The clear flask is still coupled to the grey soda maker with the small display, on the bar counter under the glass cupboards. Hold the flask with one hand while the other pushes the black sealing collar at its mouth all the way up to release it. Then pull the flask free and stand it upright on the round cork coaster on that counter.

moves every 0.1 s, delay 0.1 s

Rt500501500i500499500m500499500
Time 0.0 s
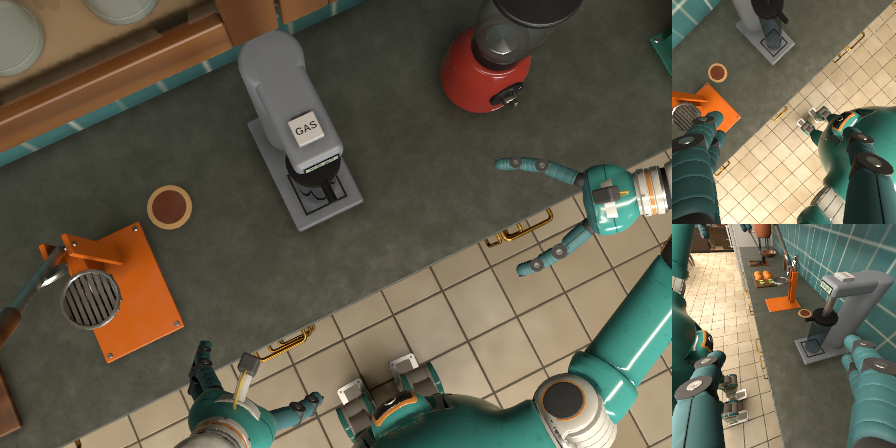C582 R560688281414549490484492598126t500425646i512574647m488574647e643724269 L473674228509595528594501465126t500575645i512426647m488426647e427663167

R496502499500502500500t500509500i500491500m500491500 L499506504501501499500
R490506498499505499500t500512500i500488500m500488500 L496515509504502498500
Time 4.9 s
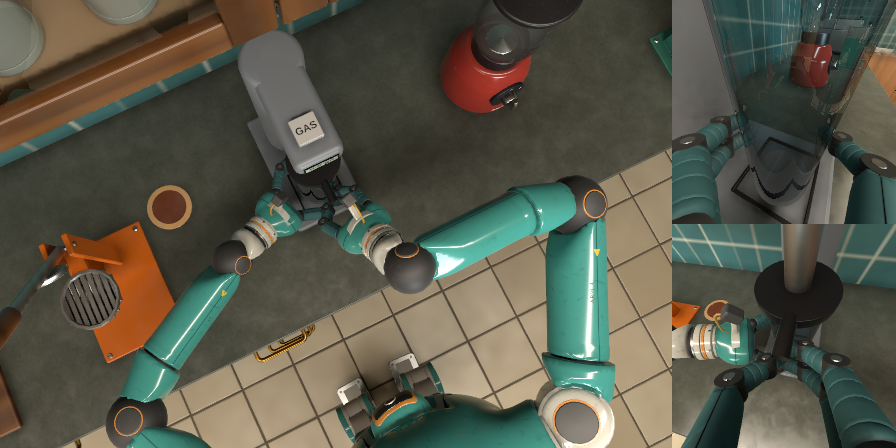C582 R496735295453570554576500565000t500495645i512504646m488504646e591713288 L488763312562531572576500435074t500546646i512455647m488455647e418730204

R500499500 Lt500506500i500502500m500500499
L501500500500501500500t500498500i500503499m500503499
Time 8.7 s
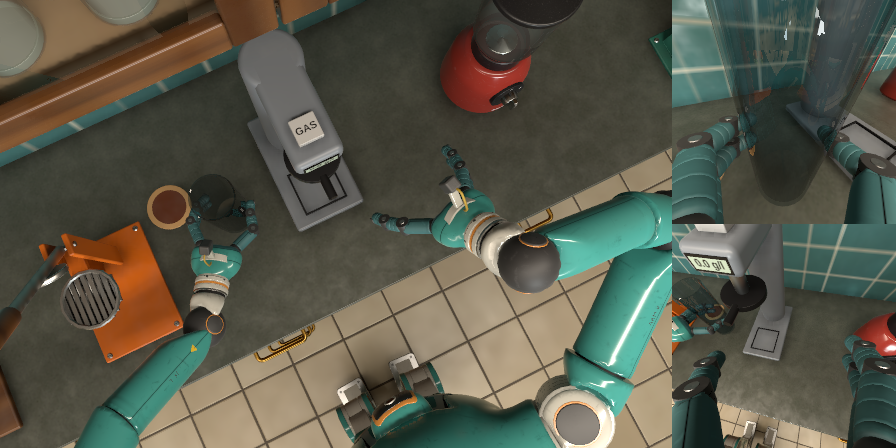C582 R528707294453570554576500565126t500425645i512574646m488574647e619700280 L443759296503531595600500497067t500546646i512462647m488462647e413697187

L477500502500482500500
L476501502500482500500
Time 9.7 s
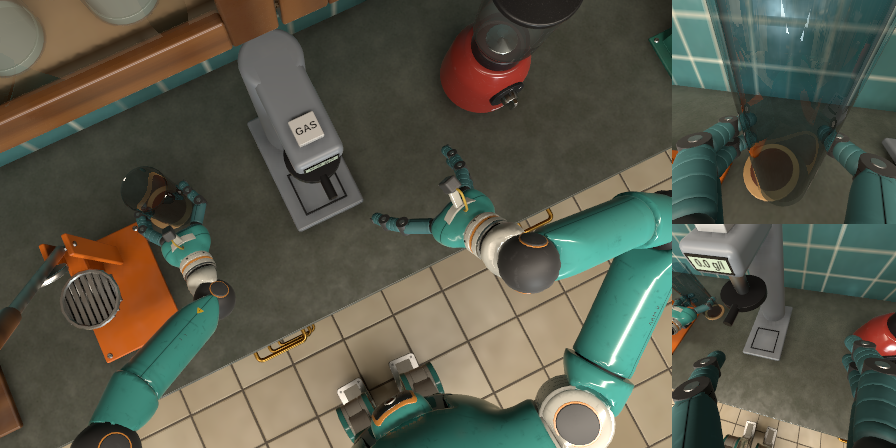C582 R528707294453570554576500565126t500425645i512574646m488574647e619700280 L413761299447531579583500555067t500546646i512462647m488462647e420695200

L485503504500494500500
L492502502500497500500
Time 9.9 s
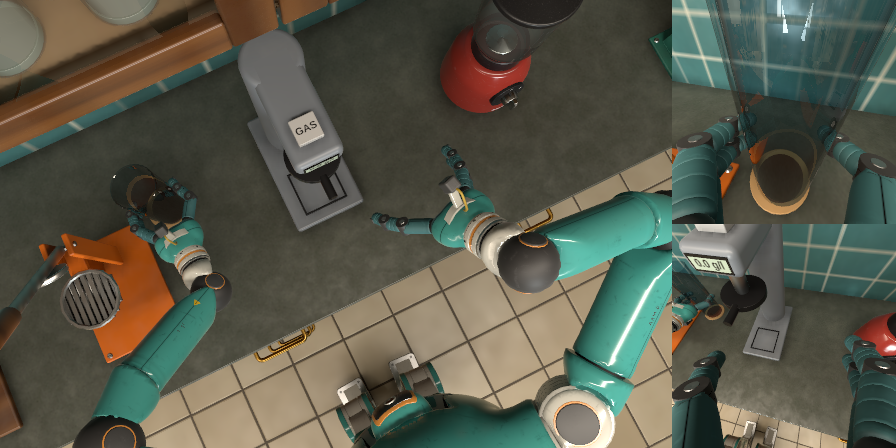C582 R528707294453570554576500565126t500425645i512574646m488574647e619700280 L409762300443531576580500560067t500546646i512462647m488462647e421696202

hold
hold
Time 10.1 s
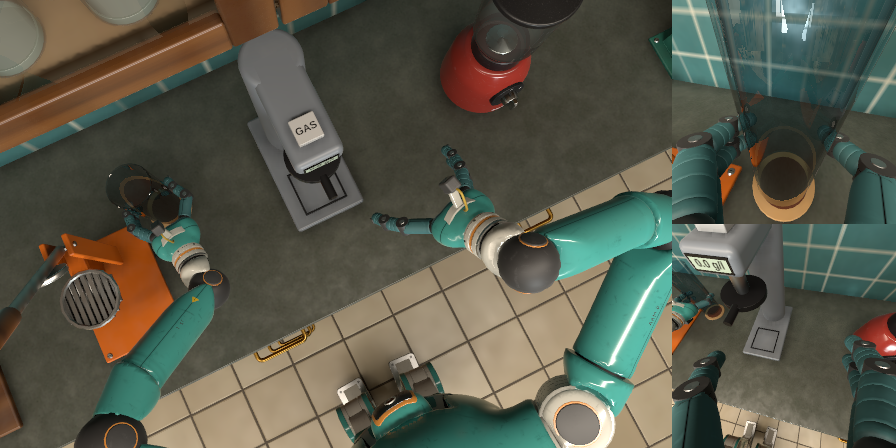C582 R528707294453570554576500565126t500425645i512574646m488574647e619700280 L408762301442531575579500562067t500546646i512462647m488462647e421697202

hold
L501505501
L501511501
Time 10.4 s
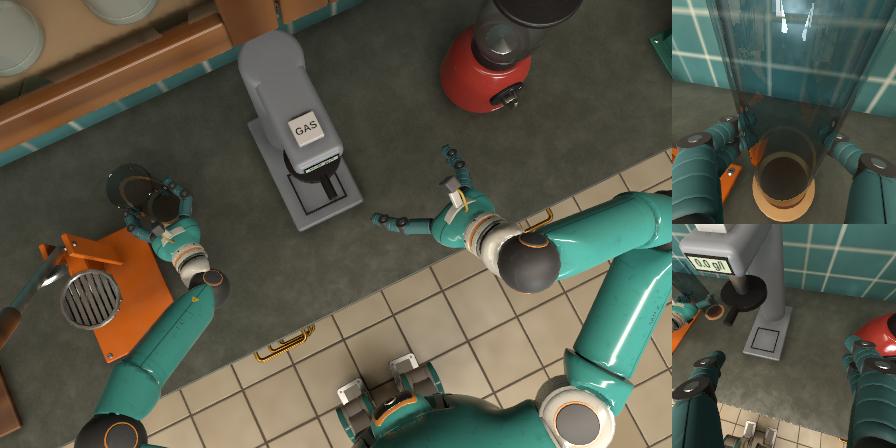C582 R528707294453570554576500565126t500425645i512574646m488574647e619700280 L408762301442531575579500562067t500546646i512462647m488462647e421697202

L500512501
L500507500
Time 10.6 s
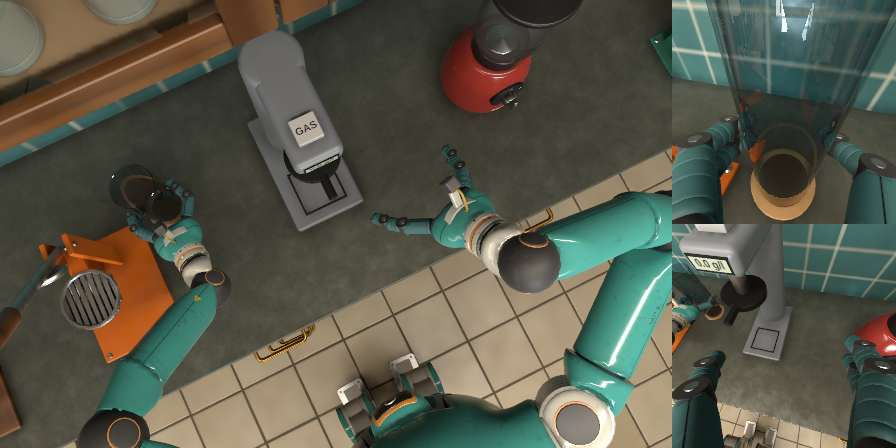C582 R528707294453570554576500565126t500425645i512574646m488574647e619700280 L408765301442531575579500561067t500546646i512462647m488462647e422698203

L500505500
L500503500
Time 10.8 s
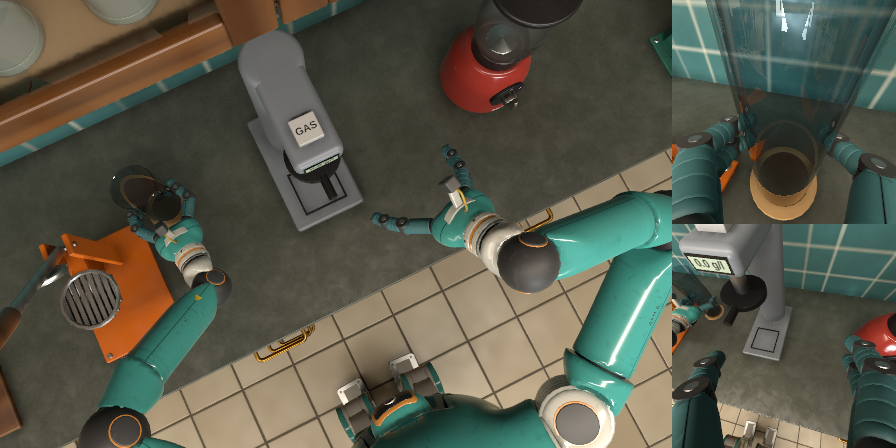C582 R528707295453570554576500565126t500425645i512574646m488574647e619700280 L408766301442531575579500562067t500546646i512462647m488462647e422699204

L500503500
hold
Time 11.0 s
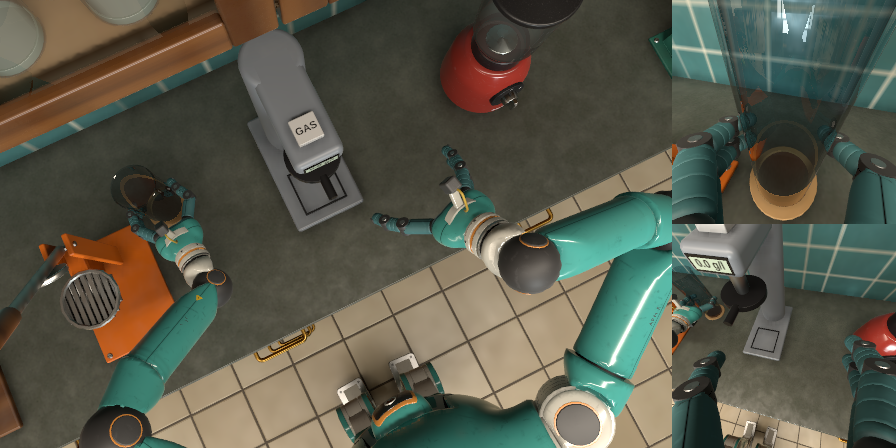C582 R528707294453570554576500565126t500425645i512574646m488574647e619700280 L408767301441531575579500561067t500546646i512462647m488462647e422700204

hold
L500502499t500491499i500508499m500508499
L500501499t500499500i500500501m500500501
Lt500501500i500498500m500498500
Lt500502500i500497500m500497500
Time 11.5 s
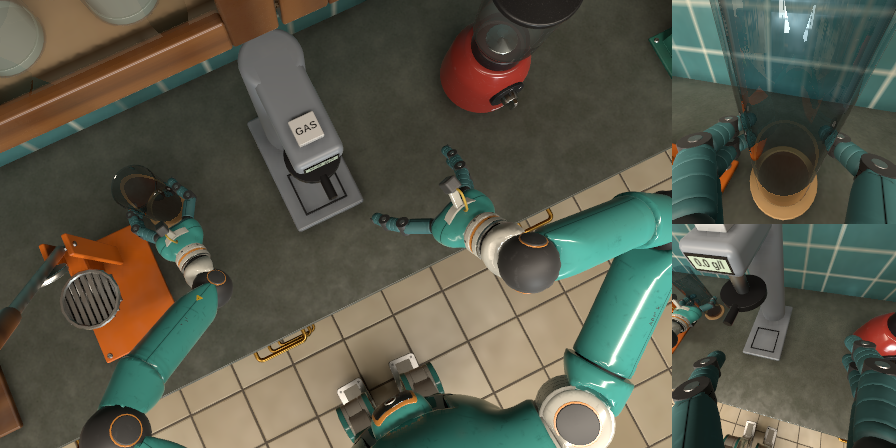C582 R528707294453570554576500565126t500425645i512574646m488574647e619701280 L408767301441531575579500561069t500548645i512461647m488461647e422700204

Lt500503500i500496499m500496499
L501500498t500508500i500489500m500490500
L504499494t500516500i500481500m500482500
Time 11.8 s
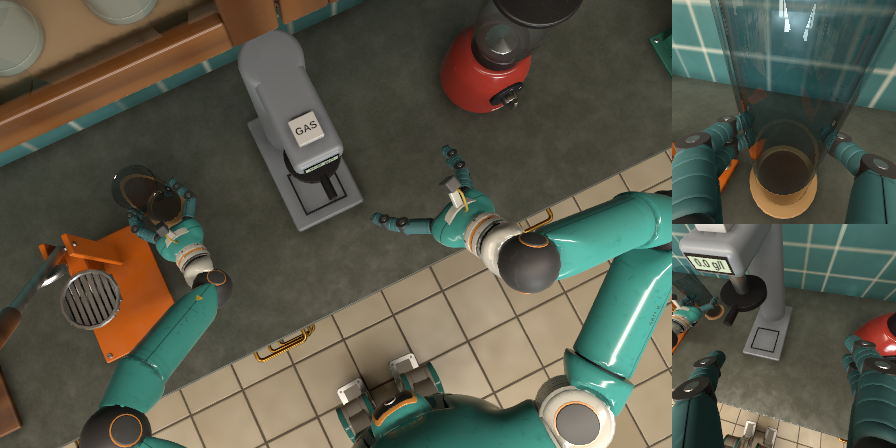C582 R528707294453570554576500565126t500425645i512574646m488574647e619700280 L408767301442531575579500561073t500549645i512459647m488459647e421700204

L508497490t500522500i500475500m500476500
L512496485t500515500i500480499m500480499
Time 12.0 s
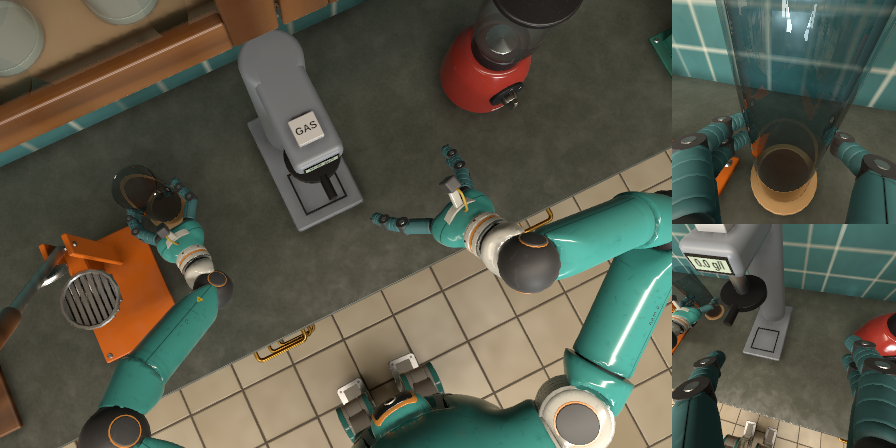C582 R528707294453570554576500565126t500425645i512574646m488574647e619700280 L408767300442531575579500562081t500553646i512454647m488454647e421700204

L515494480499499500500i500488499m500488499
L517491478495500497500
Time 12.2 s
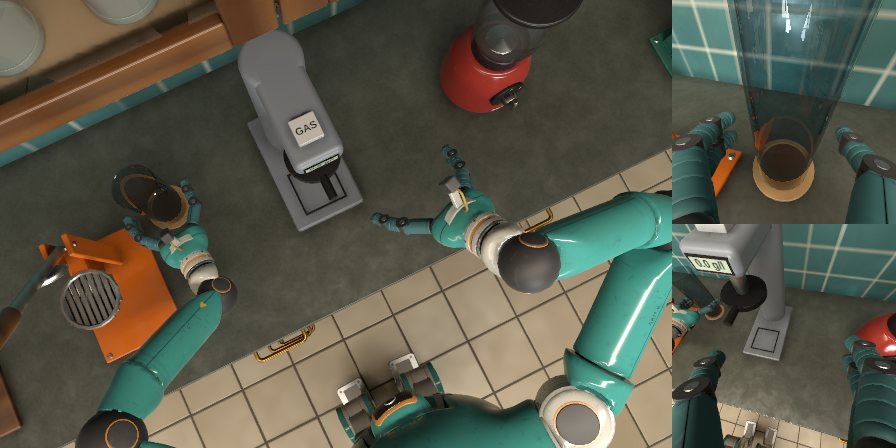C582 R528707294453570554576500565126t500425645i512574646m488574647e619700280 L410766298442531575579500561111t500567646i512439647m488439647e421698202

L517487478491500493500
L515486480489500491500
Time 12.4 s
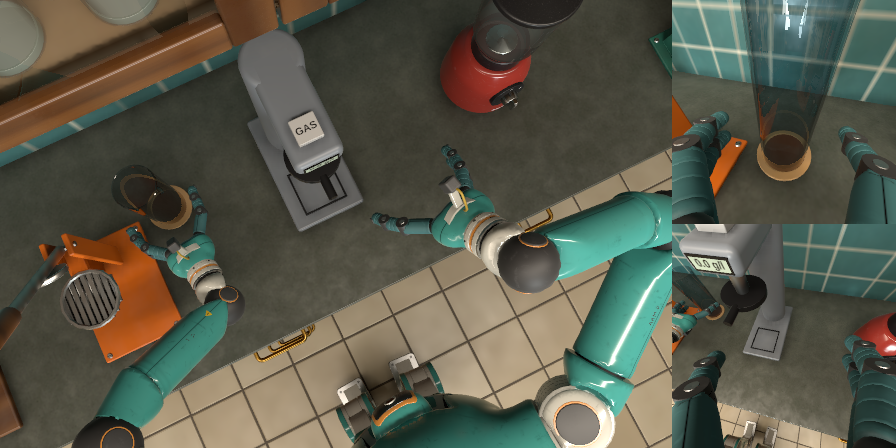C582 R528707295453570554576500565126t500425645i512574646m488574647e619700280 L415765292442534574579500562121t500570646i512432647m488432646e420695200

L513486483488500492500
L511484486488500491500e505473484
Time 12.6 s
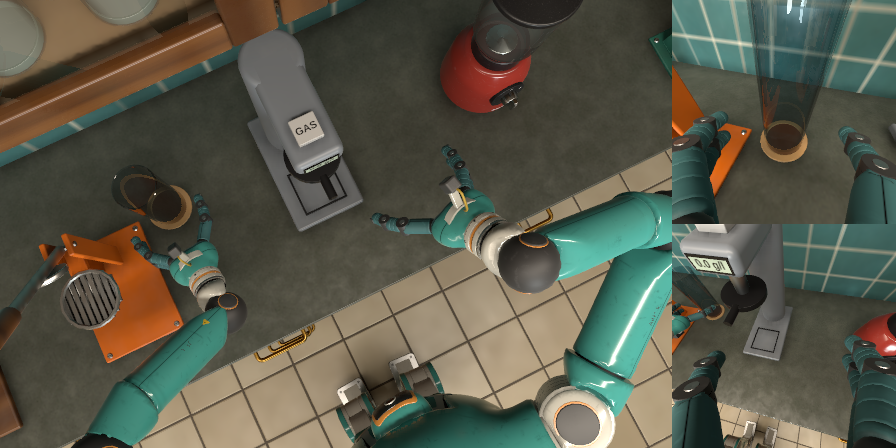C582 R528707294453570554576500565126t500425645i512574646m488574647e619700280 L418762288444544571579500562122t500571646i512431647m488432646e420690196

Re501496498 L511482487488500491500
L509481488490500493500
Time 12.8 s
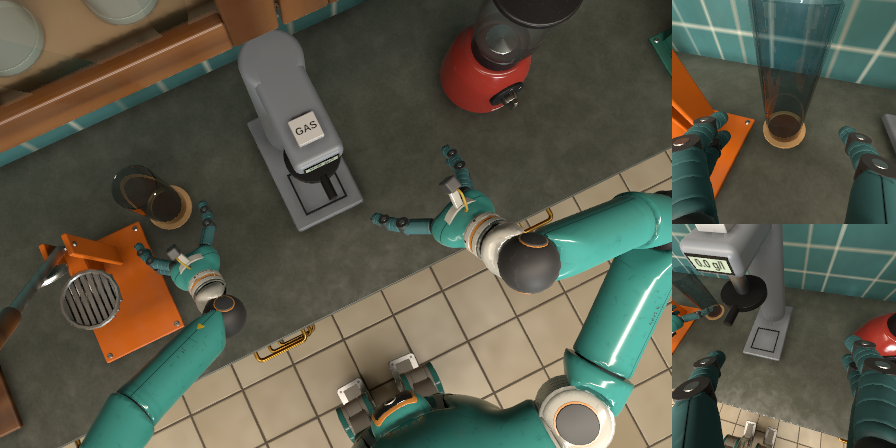C582 R528707294453570554576500565126t500425645i512574646m488574647e619701280 L421759284448553567579500562122t500571646i512431647m488432646e421684192

L507483491493500495500
L504492496496500497500
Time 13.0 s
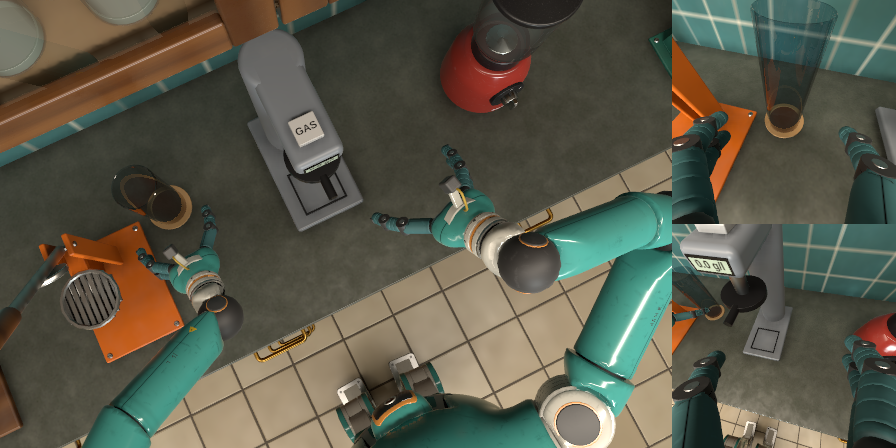C582 R528706294453570554576500565126t500425645i512574646m488574647e620699279 L423754282451561562579500562122t500571646i512431647m488432646e422679189

hold
hold
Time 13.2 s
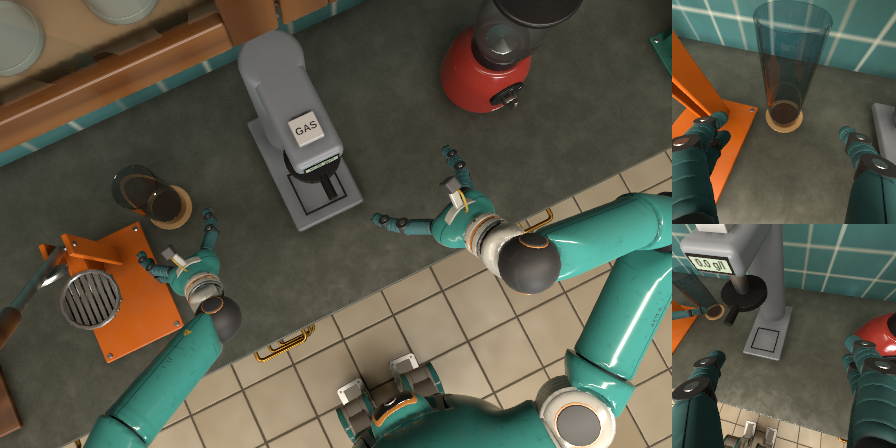C582 R528707294453570554576500565126t500425645i512574646m488574647e620700279 L424753280452564561579500562122t500571646i512431647m488432646e422677187

hold
hold
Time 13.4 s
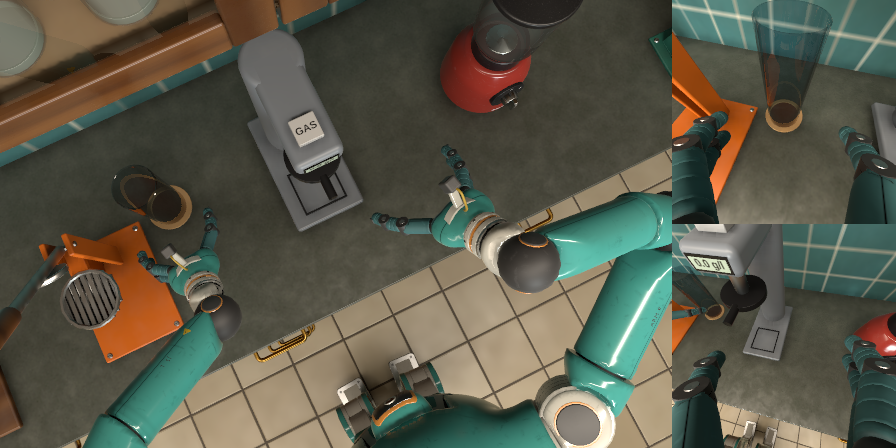C582 R528707295453570554576500565126t500425645i512574646m488574647e620700279 L424752281452564560579500562122t500571646i512431647m488432646e422677187

hold
hold
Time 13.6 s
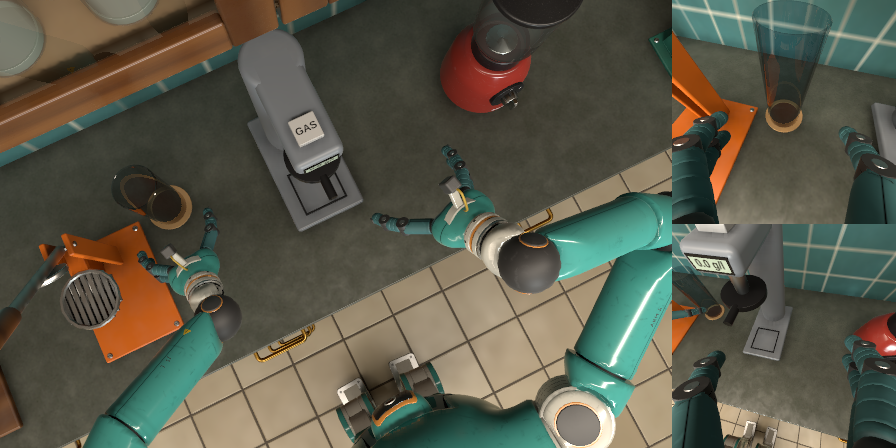C582 R528707294453570554576500565126t500425645i512574646m488574647e620700279 L424752281452564560579500562122t500571646i512431647m488432646e422677187

hold
hold
